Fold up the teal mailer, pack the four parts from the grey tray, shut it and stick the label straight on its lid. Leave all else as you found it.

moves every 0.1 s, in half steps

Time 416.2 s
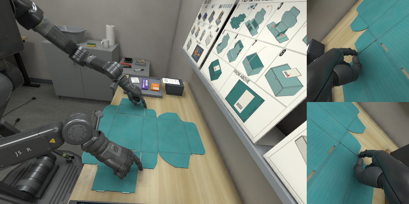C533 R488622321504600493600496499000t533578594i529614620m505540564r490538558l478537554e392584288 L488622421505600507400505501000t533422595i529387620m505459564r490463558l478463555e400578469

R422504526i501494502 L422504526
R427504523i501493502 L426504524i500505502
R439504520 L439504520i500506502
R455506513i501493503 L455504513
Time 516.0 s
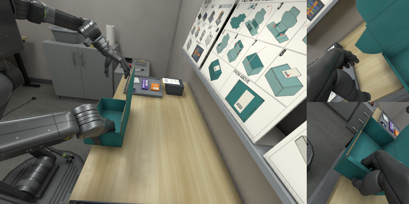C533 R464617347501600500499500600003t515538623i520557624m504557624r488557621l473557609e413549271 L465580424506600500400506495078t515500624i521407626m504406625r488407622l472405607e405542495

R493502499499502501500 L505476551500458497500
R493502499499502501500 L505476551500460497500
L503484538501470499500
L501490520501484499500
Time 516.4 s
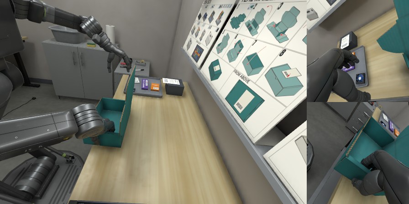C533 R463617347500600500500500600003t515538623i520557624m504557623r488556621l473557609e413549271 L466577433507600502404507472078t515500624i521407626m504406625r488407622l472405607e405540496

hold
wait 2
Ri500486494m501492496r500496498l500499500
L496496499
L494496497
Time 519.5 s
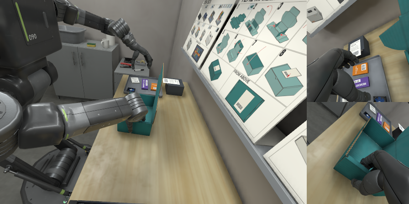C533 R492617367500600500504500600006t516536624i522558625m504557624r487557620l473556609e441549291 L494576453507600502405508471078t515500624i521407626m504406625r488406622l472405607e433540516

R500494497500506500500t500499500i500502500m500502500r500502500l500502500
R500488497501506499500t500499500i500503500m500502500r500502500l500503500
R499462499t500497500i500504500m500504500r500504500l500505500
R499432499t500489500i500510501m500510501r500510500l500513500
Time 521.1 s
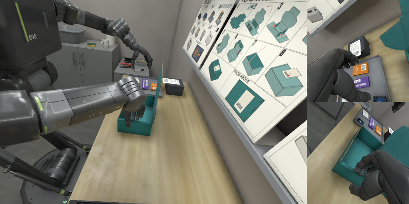C533 R490601361500600501507499600030t515524624i521568625m504569625r487569621l473572609e437541283 L494576453507600502405508471078t515500624i521407626m504406625r488406622l472405607e433540516

hold
hold
Ri499502501
hold
R497490500t500494501i499510501m500507501r500507500l500507500 L504512517500504500500t500494500i500505500m500505500r500505500l500505502
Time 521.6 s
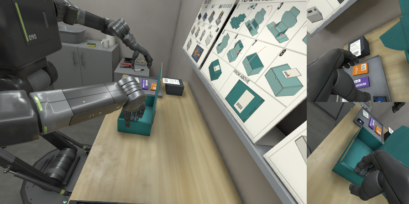C533 R490601361500600501507499600030t515524624i520568625m504569625r487570621l473572609e437541283 L494576453507600502405508471078t515500624i521407626m504407625r488407622l472405607e433540516

R499472499t500488500i500518500m500513500r500513500l500509500 L510534545500510503500t500490500i500510500l500509502
R493458480t500484500i500522499m500516500r500516500l500514500 L516554572500514506500t500495500i500504500m500505500r500505500l500504502
R483452444i501511499 L516562583497516506500t500496500i500504500m500505500r500505500l500504500
R475456412i501502500m500506500r500506500 L516562583499516504500t500497500i500503500m500505500r500505500
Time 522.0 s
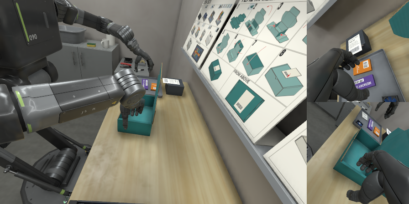C533 R488594354500600500507500600064t515508624i521589625m504586625r487586621l473587609e434538280 L497587466504600501402504480063t515492624i521414626m504414625r488414622l473413609e423539523

R473458399 L519560580499516504500i500502500m500501500
R478468420l500502500 L519560577499516504500t501486499i500507500m500503500
R487482458499500501500 L519562580499516504500t500498500i500501500m500501500
R495494490 L514550565500514503500t500502500m500502500
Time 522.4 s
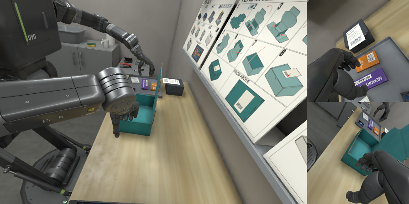C533 R484589341500600500507499600065t515507624i521587625m504587625r487587622l473589609e424534272 L501600482500600500400500492052t515485624i521419626m504416625r488416622l473414609e415538527

L510526536
L502506510e499492501
hold
hold
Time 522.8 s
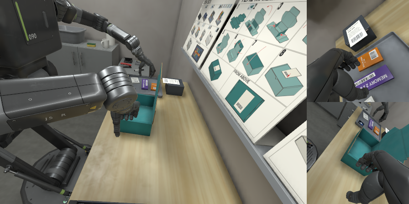C533 R485588342500600500507500600065t515507624i521587625m504587625r487587622l473589609e425534272 L502602485500600500400500494057t515489624i521417626m504417625r488416622l473414609e414536528

hold
hold
hold
R497498500
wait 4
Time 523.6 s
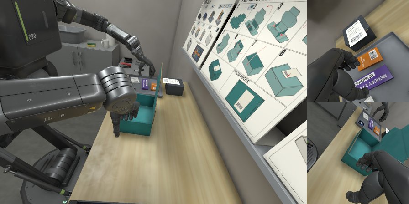C533 R485589342500600500507500600065t515507624i521587625m504587625r487587622l473589609e425534272 L502602484500600500400500494057t515489624i521417626m504417625r488416622l473414609e414537528

R497498500500504500500
R496500504503510503500
R495502506503516506500e493512499
R495502509503522508500e490522499
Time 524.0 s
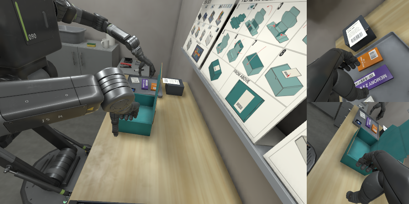C533 R484589343497600501515499599065t515507624i521587625m504587625r487587622l473589609e424534272 L502602484500600500400500494057t515489624i521417626m504417625r488416622l473414609e414537528

R495502512505530510500e483530498
R495502512508536512500e480532498
R495502509511542515500e473536497
R496500507513548515500e469536496
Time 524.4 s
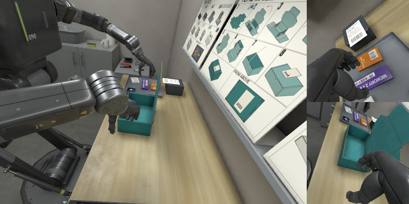C533 R483590345489599509540496592065t515507624i521587625m504587625r487587622l473589609e420541272 L502602484500600500400500494057t515489624i521417626m504417625r488416622l473414609e414537528

R496498504515554516500e463536496
R499494499516556518500e460536496
R501492493518560519500e457536496
R502492489519562518500e453532495
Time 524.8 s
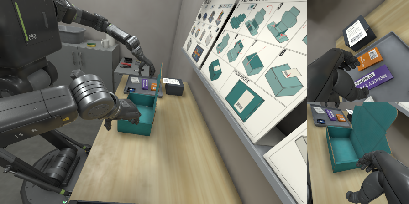C533 R483589345484595525573494568065t515507624i521587625m504587625r487587622l473589609e412548271 L502602484500600500400500494057t515489624i521417626m504417625r488416622l473414609e414537528

R503488481521562516500e452528496
R505486477521560516500e449526497
R504484471522560515500e449522497
R504484469522556512500e453516498
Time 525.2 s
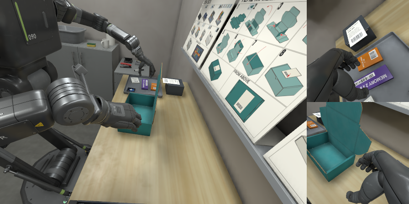C533 R484586341489589544595495532065t515507624i521587625m504587625r487587622l473589609e402553270 L502602484500600500400500494057t515489624i521417626m504417625r488416622l473414609e414537528

R506482464520552510500e453512495
R504482466519546509500e459510498
R504482469517540508500e462508497
R503484473514534505500e469502499
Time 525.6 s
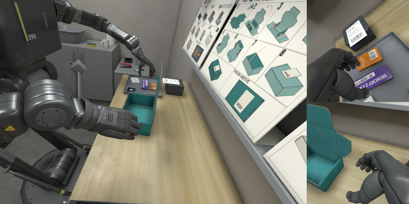C533 R486582335500582557600498502065t515507624i521587625m504587625r487587622l473589609e394555269 L502601484500600500400500494057t515489624i521417626m504417625r488416622l473414609e414537528

R502486477513526504500e474500498
R501490482509520502500
R501494487504512501500
hold
